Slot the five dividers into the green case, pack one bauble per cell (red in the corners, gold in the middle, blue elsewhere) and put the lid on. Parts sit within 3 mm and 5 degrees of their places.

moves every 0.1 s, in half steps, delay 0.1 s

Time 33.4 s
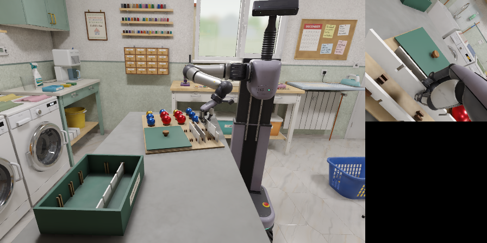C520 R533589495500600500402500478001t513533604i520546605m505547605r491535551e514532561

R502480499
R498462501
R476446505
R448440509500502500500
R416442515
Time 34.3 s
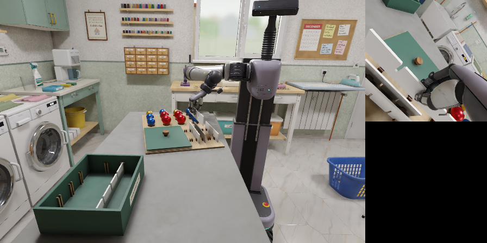C520 R517576498500600500402500480001t513533604i520546605m505547605r491535551e516535575

R368490524501506502500
R366494525
R366498525501504502500
R366498525500504500500
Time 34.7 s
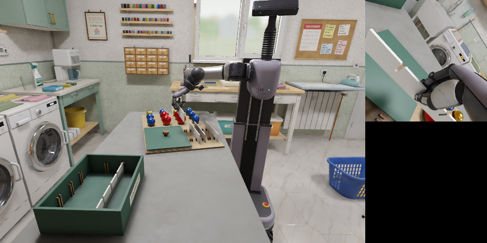C520 R495573501500600500402500482001t513533604i520546605m505547605r491535551e518538581

R367498522500504500500
R367498522501506502500t499504499m500499500
R367498522
R367498522499504503500
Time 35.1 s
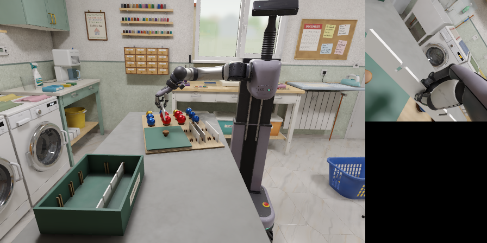C520 R473573505501600501401501485001t513533604i520546605m505547605r491535551e518538581

R367498522499504503500
R371498521501504502500
R379498520501506502500
R401498516
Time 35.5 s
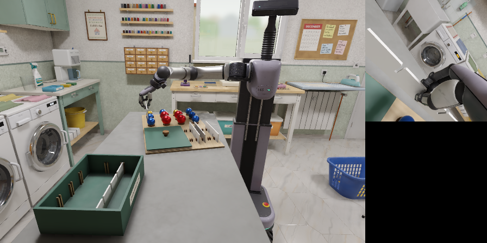C520 R451573509501600501401501487001t512533605i520546605m505547605r491535551e516536576

R425496511
R455496506
hold
hold
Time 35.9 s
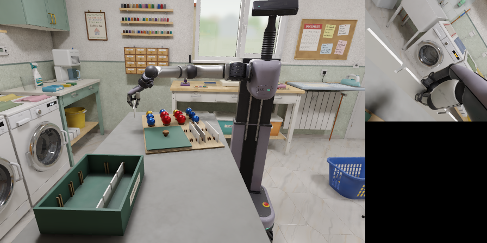C520 R437573512501600501401501489001t512533604i520546605m505547605r491535551e514533568

hold
hold
hold
B502500500
Rm500497499 B507501500
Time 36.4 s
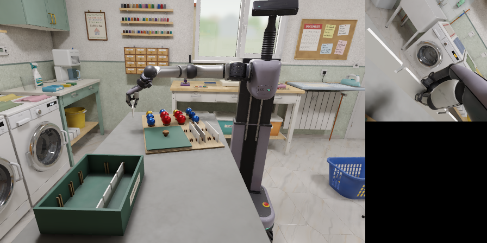C520 R436573512500600501401500489001t512533605i520546605m505547605r491535551e514532567

B515502500
B523504500
B531505501
B538505501
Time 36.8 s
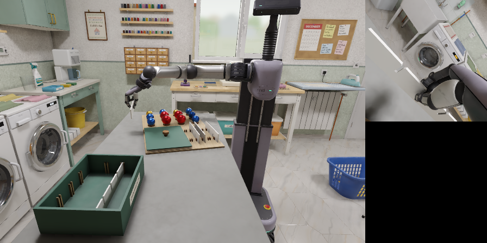C520 R436573504500600501401500489001t512533605i520546605m505547605r491535551e514532561

B545506500
B550507500
B555508501
B560509501
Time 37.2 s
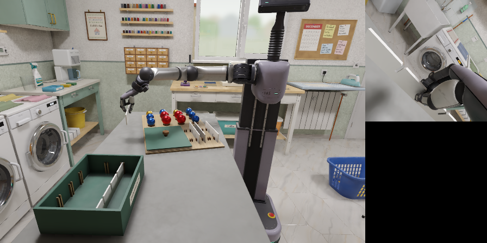C520 R436573483500600501401500489001t512533605i520546605m505547605r491535551e514532541

B564510501
B566510501
B568510501
B569510501
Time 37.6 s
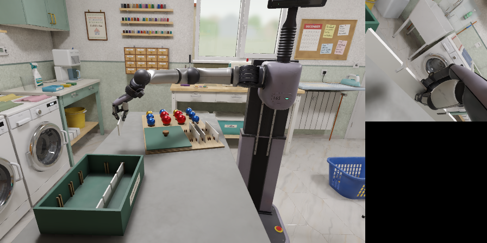C520 R436573453500600501401500488001t512533605i520546605m505547605r491535551e514532513

Rt501505499 B569510501
B568510501
B566509500
B563509500
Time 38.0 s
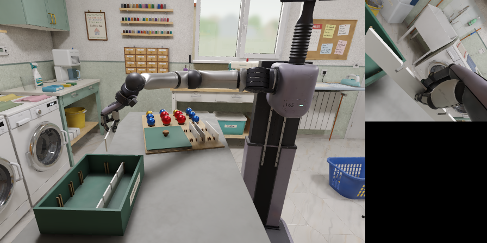C520 R436573422500600501401500488000t513533605i520546605m505547606r491535551e513532482

B560509501
B556508501
B551507501
B544507501
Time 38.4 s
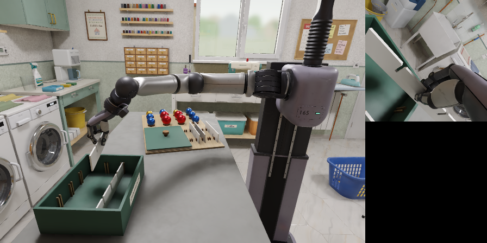C520 R436573395500600501401500488000t513533605i520546605m505547606r491535551e513532454

B538506500
B531504500
B523503500
B515502500
